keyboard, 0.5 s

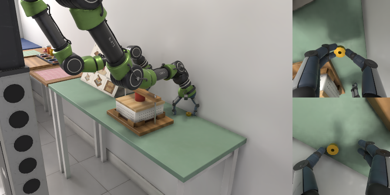R 207 610 1256, -4 100 0, -99 -4 11, 83, tips 0 -51 146, 12 50 147, -12 50 147. L -6 567 1461, -3 100 -1, 95 3 30, 18, tips 0 17 144, 12 -18 146, -12 -19 146. Base. Camera 631, 0 39 92, 100 -1 0

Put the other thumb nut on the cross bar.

R> x29 thumb 0 17 0 index 0 -17 0 middle 0 -17 0 L> x15
